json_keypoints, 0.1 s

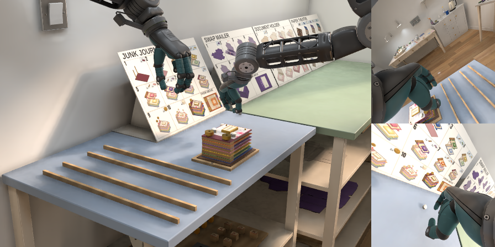R 295 -222 66, -4 -17 -98, 97 -23 0, 14, tips 17 26 106, 17 67 107, 6 43 74, -10 40 66. L 158 130 233, 0 1 -100, 96 27 0, 33, tips 15 -23 124, 24 -71 125, 6 -71 125, -10 -40 66. Base. Camera -704 787 496, 74 -60 -32, -63 -78 0
{"right": {"points": [299.4, -202.1, 184.5, 278.0, -218.4, 66.3, 311.2, -226.4, 66.3], "thumb": [17.2, 26.2, 106.5], "index": [17.2, 67.5, 107.4], "middle": [6.2, 43.3, 73.8], "ring": [-10.0, 40.1, 66.1]}, "left": {"points": [157.9, 129.2, 353.0, 183.5, 137.2, 233.1, 132.4, 122.7, 233.0], "thumb": [14.8, -22.8, 124.4], "index": [24.2, -70.9, 125.1], "middle": [6.2, -70.9, 125.4], "ring": [-9.9, -40.5, 66.2]}, "base": [0.0, 0.0, 0.000]}

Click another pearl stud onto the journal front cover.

{"right": {"points": [335.1, -231.9, 175.1, 308.5, -251.9, 58.5, 340.3, -265.1, 58.6], "thumb": [17.1, 26.2, 106.4], "index": [17.0, 67.1, 107.2], "middle": [6.1, 43.4, 73.6], "ring": [-10.0, 40.1, 66.2]}, "left": {"points": [158.0, 129.3, 352.9, 183.5, 137.1, 233.0, 132.5, 122.7, 232.9], "thumb": [15.5, -23.0, 124.4], "middle": [6.2, -70.7, 124.7], "ring": [-9.9, -40.4, 65.5]}, "base": [0.0, -0.2, 0.000]}
